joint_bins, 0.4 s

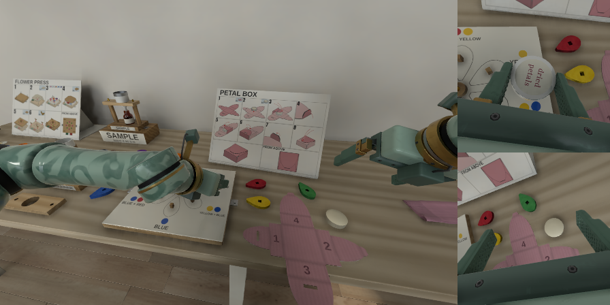R joints 119 52 -78 119 -133 97 43, 588 -185 188, 59 18 -79, 0 -98 -22, 110. L joints 109 51 -88 135 -164 94 49, 567 155 99, 74 -14 -66, -19 -98 -1, 57. Torso joints 151. Base. Head 15 32. Camera 244 24 403, 82 23 -53, 27 -96 0

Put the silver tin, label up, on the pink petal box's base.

128 128 128 128 128 128 128 255 128 128 128 128 128 128 128 118 128 63 73 139 128 128
